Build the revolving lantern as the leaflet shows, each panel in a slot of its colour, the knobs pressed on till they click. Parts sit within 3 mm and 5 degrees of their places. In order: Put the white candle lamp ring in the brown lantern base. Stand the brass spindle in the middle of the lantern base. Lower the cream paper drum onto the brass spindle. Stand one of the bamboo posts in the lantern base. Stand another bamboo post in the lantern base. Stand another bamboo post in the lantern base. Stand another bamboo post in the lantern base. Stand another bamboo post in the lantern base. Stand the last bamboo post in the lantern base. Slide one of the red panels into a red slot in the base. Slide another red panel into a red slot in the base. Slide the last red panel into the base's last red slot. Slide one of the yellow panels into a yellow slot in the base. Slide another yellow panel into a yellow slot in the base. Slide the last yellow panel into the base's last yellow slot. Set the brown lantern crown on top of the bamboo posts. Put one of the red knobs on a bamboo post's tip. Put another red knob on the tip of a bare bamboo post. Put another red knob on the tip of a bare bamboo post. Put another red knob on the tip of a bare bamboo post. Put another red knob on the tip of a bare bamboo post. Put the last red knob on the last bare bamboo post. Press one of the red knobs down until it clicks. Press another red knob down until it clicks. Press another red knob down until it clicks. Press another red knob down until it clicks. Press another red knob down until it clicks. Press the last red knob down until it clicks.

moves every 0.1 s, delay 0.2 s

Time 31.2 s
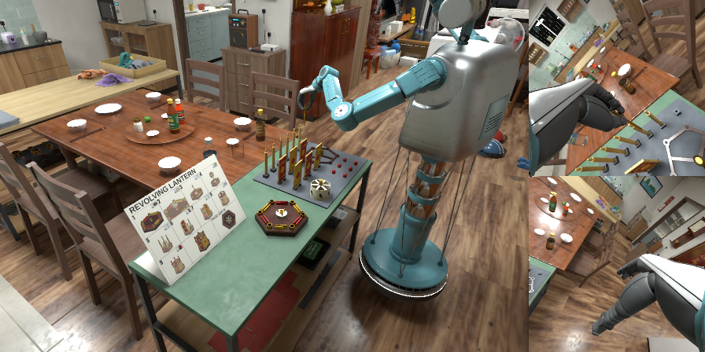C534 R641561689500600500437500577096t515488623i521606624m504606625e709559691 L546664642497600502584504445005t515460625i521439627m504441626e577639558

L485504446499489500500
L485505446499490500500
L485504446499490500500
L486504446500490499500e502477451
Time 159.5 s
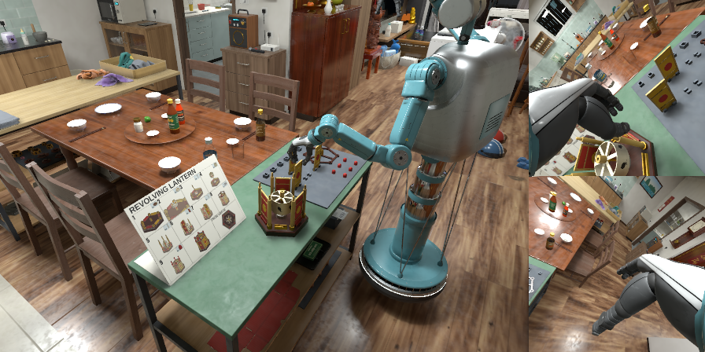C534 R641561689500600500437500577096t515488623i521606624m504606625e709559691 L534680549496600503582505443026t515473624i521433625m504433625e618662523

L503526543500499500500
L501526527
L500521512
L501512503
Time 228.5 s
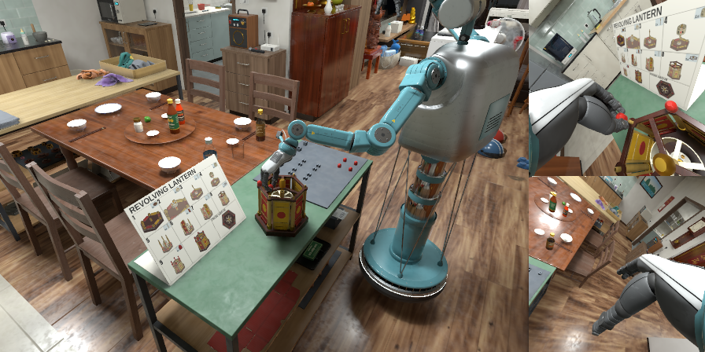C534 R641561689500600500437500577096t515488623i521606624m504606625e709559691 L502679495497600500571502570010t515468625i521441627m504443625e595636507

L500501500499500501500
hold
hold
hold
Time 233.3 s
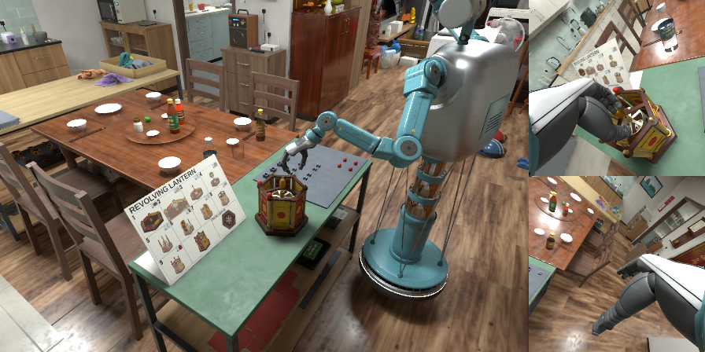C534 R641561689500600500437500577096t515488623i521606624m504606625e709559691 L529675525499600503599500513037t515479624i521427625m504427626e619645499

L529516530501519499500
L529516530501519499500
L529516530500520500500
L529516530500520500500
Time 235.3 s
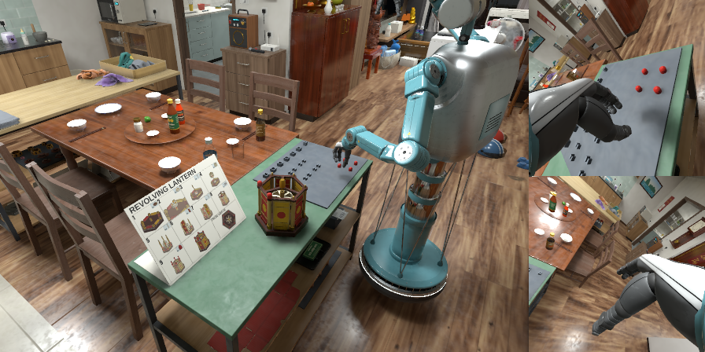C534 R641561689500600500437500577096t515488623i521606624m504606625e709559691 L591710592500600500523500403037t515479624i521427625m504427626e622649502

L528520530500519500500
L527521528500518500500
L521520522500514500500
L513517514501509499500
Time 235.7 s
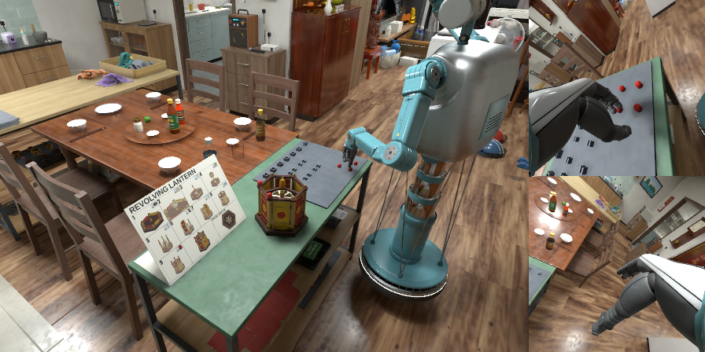C534 R641561689500600500437500577096t515488623i521606624m504606625e709559691 L601718604499600499499499400037t515479624i521427625m504427626e616655512

L507510506501504499500
hold
hold
hold
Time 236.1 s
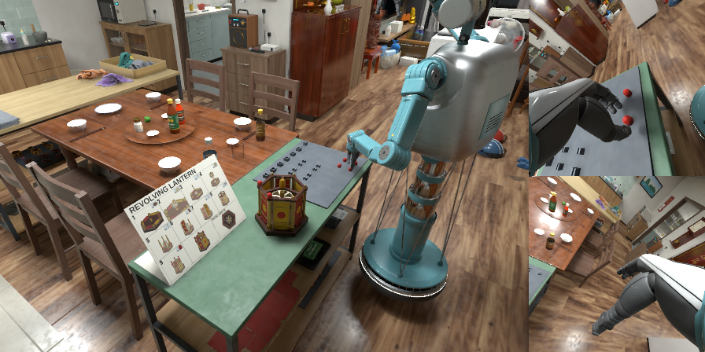C534 R641561689500600500437500577096t515488623i521606624m504606625e709559691 L605722607500600500490500400037t515479624i521427625m504427626e615657516

hold
L500507500t500499500m500501499
L501514500t501494499i499503500m500503499
L501515500t500498500i500501500m500503500e506504504
L500512499t500497500i500501500m500501500
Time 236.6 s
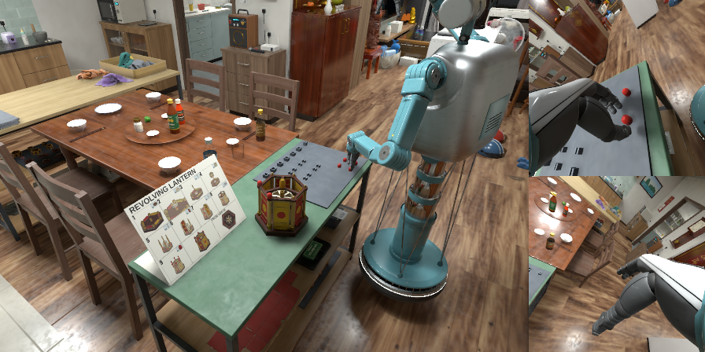C534 R641561689500600500437500577096t515488623i521606624m504606625e709559691 L605725607500600500491500400034t515478624i521428625m504428625e616658516

L500507499t500491498i500505499m500503499
Lt500500501i500501500m500501500
Lt500495500i500504500m500503500
Lt500505501i500499501m500499501
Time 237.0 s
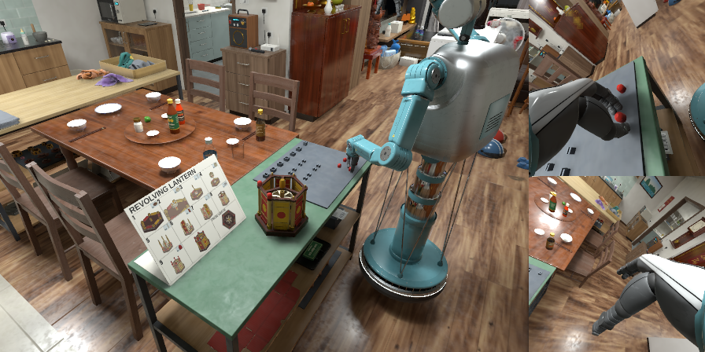C534 R641561689500600500437500577096t515488623i521606624m504606625e709559691 L605728607500600500491500400026t515473624i521431625m504431625e617659517

Lt501494500i500504500m500505501
Lt501493501i501504501
Lm500505501
Lt500495500i500504500m500505500
Li499504500m500506500
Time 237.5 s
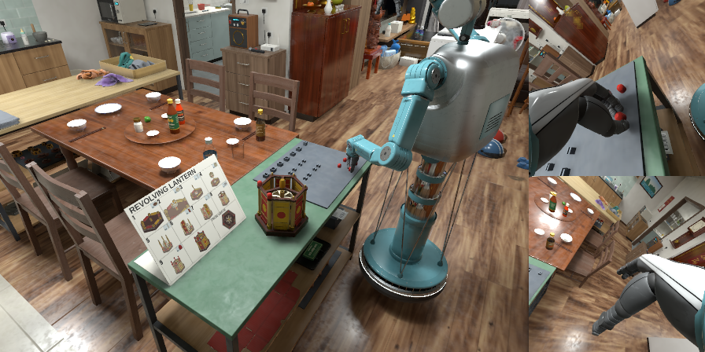C534 R641561689500600500437500577096t515488623i521606624m504606625e709559691 L605728607500600500491500400015t516466625i522436626m504436626e617659517

Lt500497499i499504500m500506499
Lt500495499i500505500m500507499
Lt500492498i500505500m500507498
Lt499491498i500506499
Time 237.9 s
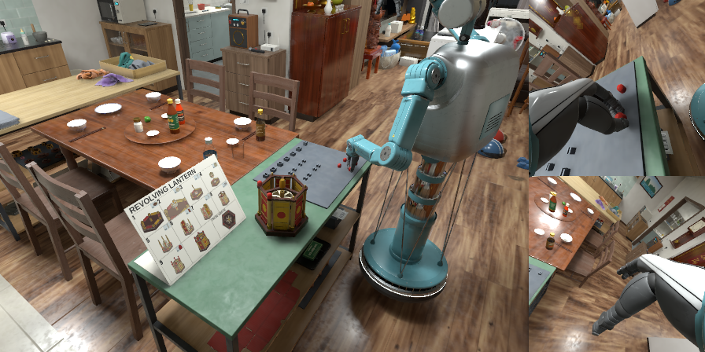C534 R641561689500600500437500577096t515488623i521606624m504606625e709559691 L605728607500600500491500400011t516466625i521439626m504440627e617659517

Lt498490497i500507498
L500501500t498489497
hold
hold
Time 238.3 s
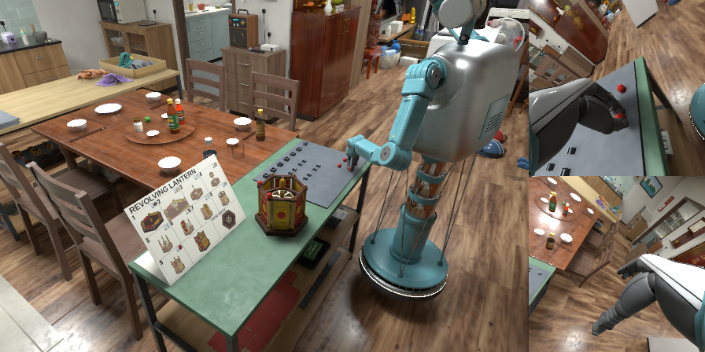C534 R641561689500600500437500577096t515488623i521606624m504606625e709559691 L605728607500600500491500400010t515466625i522441626m503440627e617659517

L495490497500499500500
L488480492500497500500
L477475484500493500500
L467475477500490499500
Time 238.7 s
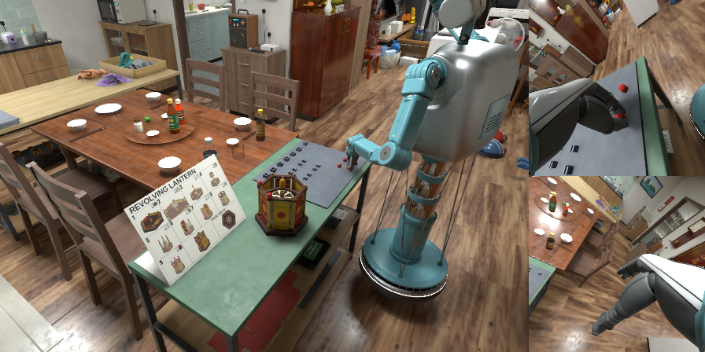C534 R641561689500600500437500577096t515488623i521606624m504606625e709559691 L603724606500600500493500400009t515465625i522442626m503440627e616657515

L462476473500489499500
L460478472500488499500e491477478
L459480471500488499500e493478480
L459481471500488500500
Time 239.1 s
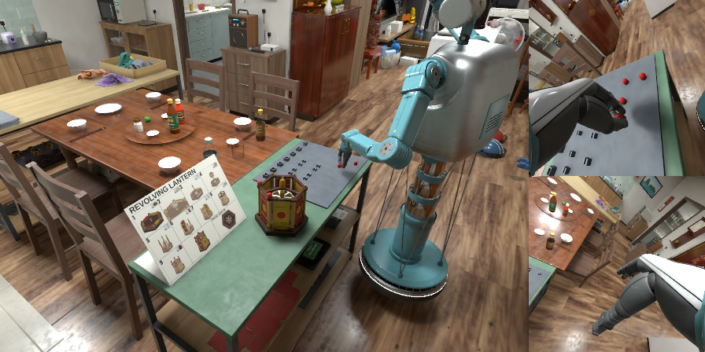C534 R641561689500600500437500577096t515488623i521606624m504606625e709559691 L586713593501600501511500401009t515465625i522443626m503440627e611647505

L459482471500488500500
L459482472500488500500
L458482471500488500500
L458481471500487499500
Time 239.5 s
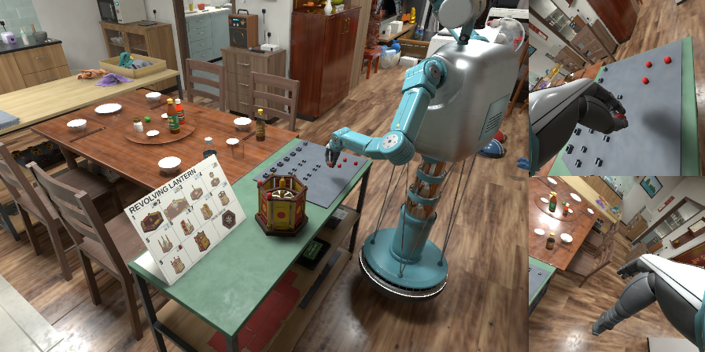C534 R641561689500600500437500577096t515488623i521606624m504606625e709559691 L570706582502600501526501403009t515465625i522443626m503440627e608638498

L459481471500488499500
L459482471500488500500
L458482471500488500500
L458482471500488500500
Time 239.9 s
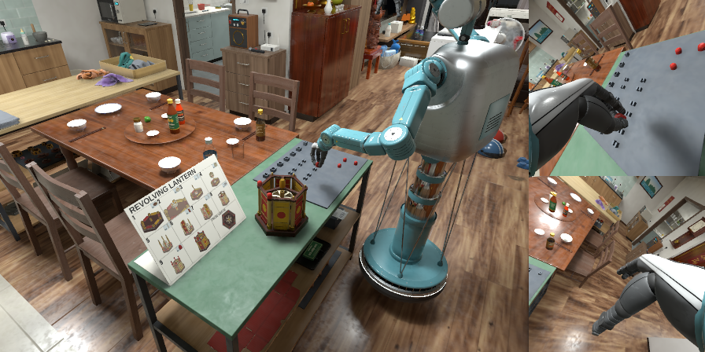C534 R641561689500600500437500577096t515488623i521606624m504606625e709559691 L551697567502600503545501411009t515465625i522443626m503440627e607631494

L459482471500488500500
L459481471500487500500
L459481471500487500500
L459482471500488499500
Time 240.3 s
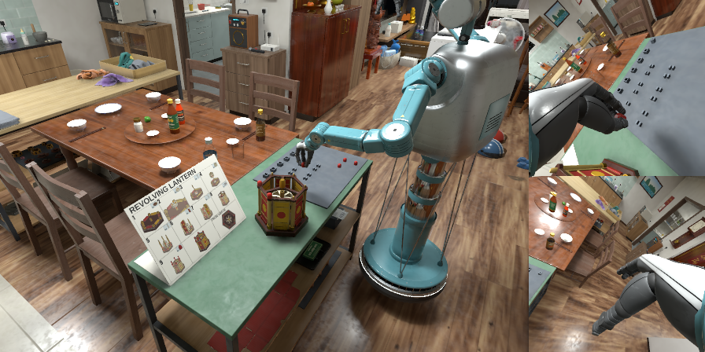C534 R641561689500600500437500577096t515488623i521606624m504606625e709559691 L536690556503600504559501419009t515465625i522443626m503440627e604628494

L458483471500488499500
L458483471500488500500
L459485471500488500500
L461489473500488500500
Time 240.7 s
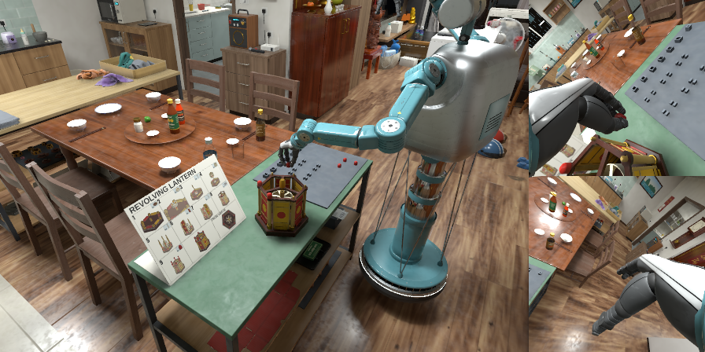C534 R641561689500600500437500577096t515488623i521606624m504606625e709559691 L518682543503600505572501431009t515465625i522443626m503440627e598625497

L470497480499491500500
L481503487499494500500
L491504493
hold
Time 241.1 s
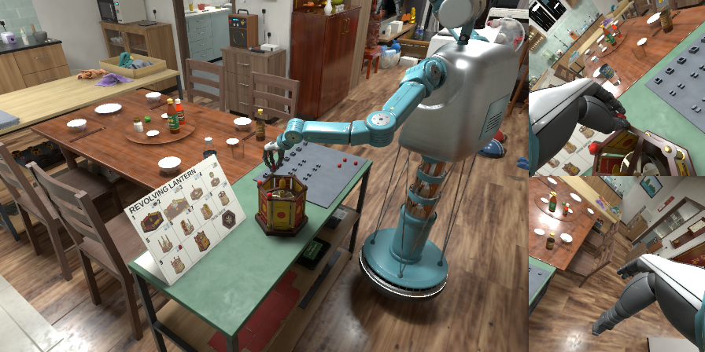C534 R641561689500600500437500577096t515488623i521606624m504606625e709559691 L506680534504600505581500441009t515465625i522443626m503440627e591622501

hold
hold
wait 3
L501501501499500503500e503498496
L502501501498500505500
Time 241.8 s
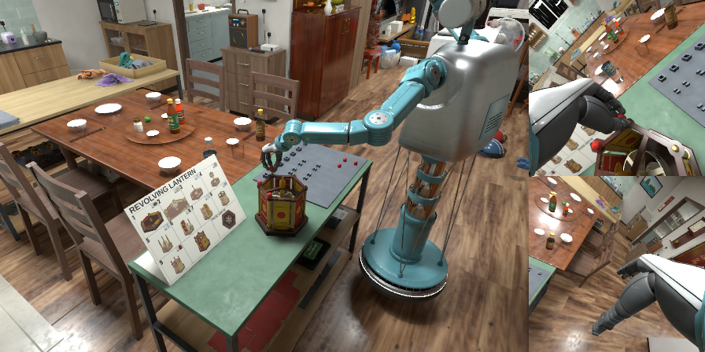C534 R641561689500600500437500577096t515488623i521606624m504606625e709559691 L505680533503600505581500442009t515465625i522443626m503440627e591622501

L502501500498500505500
L502501501499500505500
L502502501499500505500
L502501500498500505500
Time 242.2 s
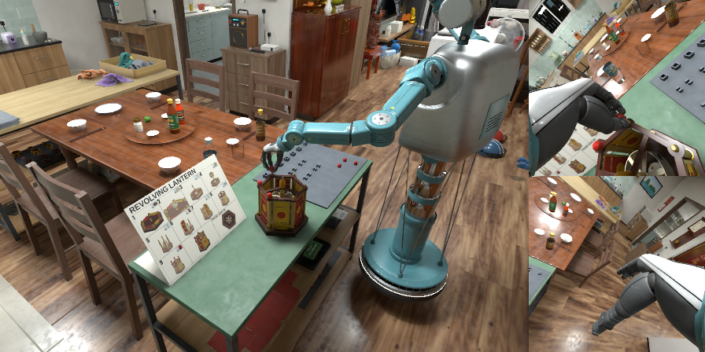C534 R641561689500600500437500577096t515488623i521606624m504606625e709559691 L505681534496600502581505442009t515465625i522443626m503440627e594623499

L501502500
L500503500
L500504500
L500505500
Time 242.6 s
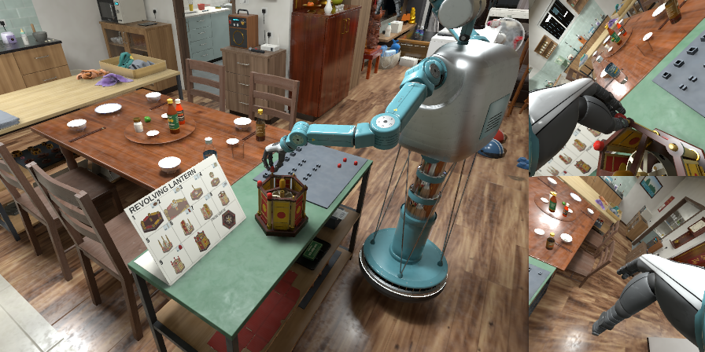C534 R641561689500600500437500577096t515488623i521606624m504606625e709559691 L506682534491600500581507442009t515465625i522443626m503440627e596624498

L500506500
L500506500
L500507500
L500507500
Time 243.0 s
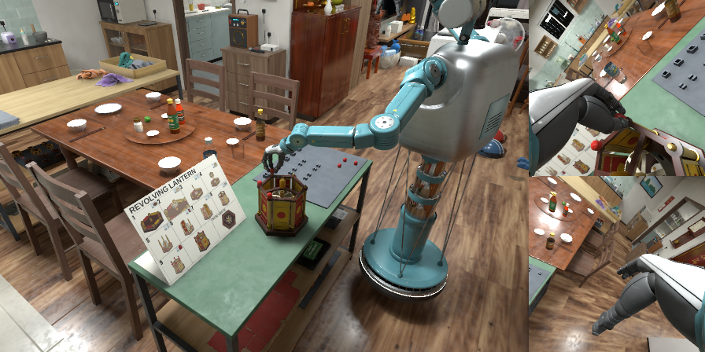C534 R641561689500600500437500577096t515488623i521606624m504606625e709559691 L506684534492600501581507442009t515465625i522443626m503440627e595625499

hold
hold
hold
L500501500t499499500i500502500m500503499
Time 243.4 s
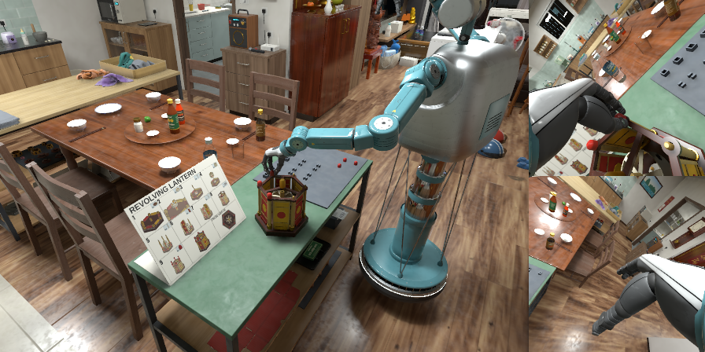C534 R641561689500600500437500577096t515488623i521606624m504606625e709559691 L506686534492600501581507442009t515465625i522443626m503440627e595625499

L500502500t500499500i500501500m500501500
Lt500501500i500499500m500499500
Lt500501500i500498500m500498500
Lt500502500i500497500m500497500
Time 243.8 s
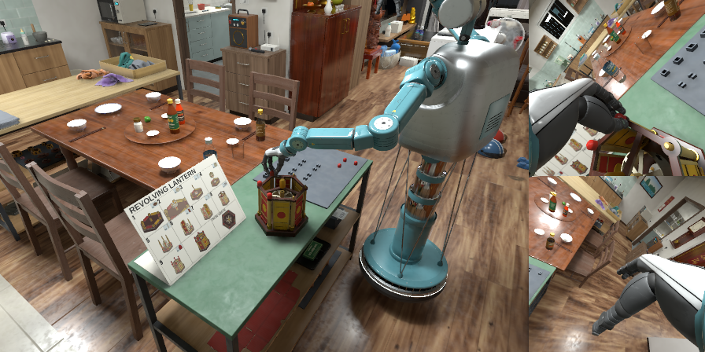C534 R641561689500600500437500577096t515488623i521606624m504606625e709559691 L506686534491600501581507442010t515466626i522443626m503439628e595625499

Lt500503500i500496500
Lt500509499i500492499m501494498
Lt500515498i499488499m501490498
Lt501517499i499489500
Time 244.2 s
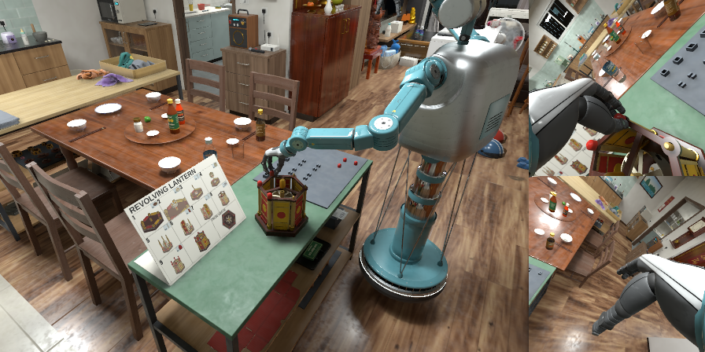C534 R641561689500600500437500577096t515488623i521606624m504606625e709559691 L506686534492600501581507442015t515468625i522439626m503436627e595625499

Lt501514499
hold
Lt500502500
Lt500495501
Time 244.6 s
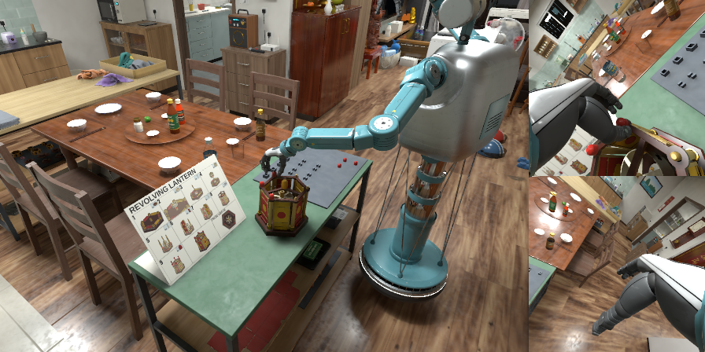C534 R641561689500600500437500577096t515488623i521606624m504606625e709559691 L506686534492600500581507442042t516484623i521427626m504427626e595625499

Lt500494501
Lm500501500
hold
Lt499499500
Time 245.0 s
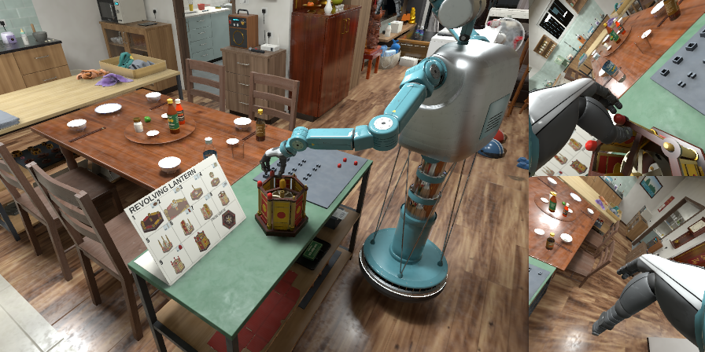C534 R641561689500600500437500577096t515488623i521606624m504606625e709559691 L506686534492600500581507442039t516481624i521427626m504427626e595625499

hold
L501495501m500499500
L503484503
L511480510500498500500
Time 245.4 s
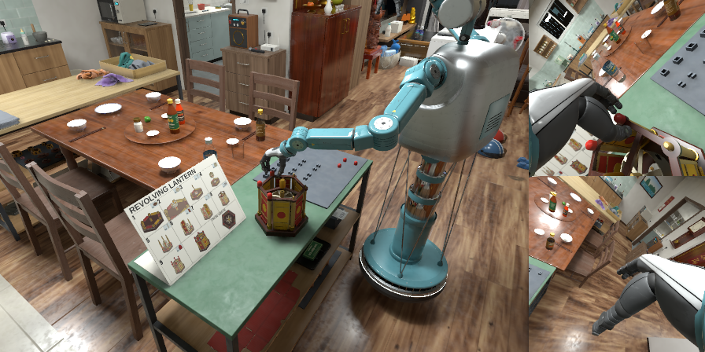C534 R641561689500600500437500577096t515488623i521606624m504606625e709559691 L506686534492600501581507442038t515480624i521427626m504427626e595625499

L525490523500495500500
L537504533500494499500
L540512537501493499500
L540516537501493498500
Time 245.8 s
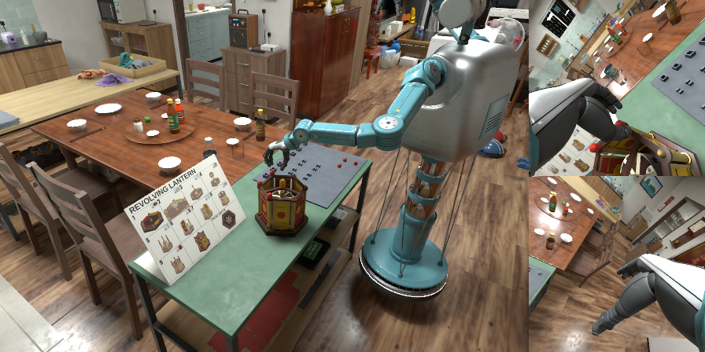C534 R641561689500600500437500577096t515488623i521606624m504606625e709559691 L513681540492600500583507445038t515480624i521427626m504426626e601625495

L540518537501493498500
L540518537500493499500
L540518537500493499500
L540518537501493498500
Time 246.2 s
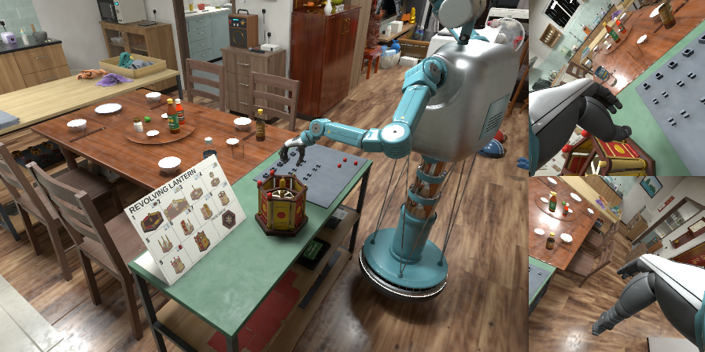C534 R641561689500600500437500577096t515488623i521606624m504606625e709559691 L532689559494600499589505456038t515480624i521427626m504426626e608635497

L540519536501493498500
L539519536500494499500e514530522
L539518537500494499500e515529525
L540518537500493499500e518530528
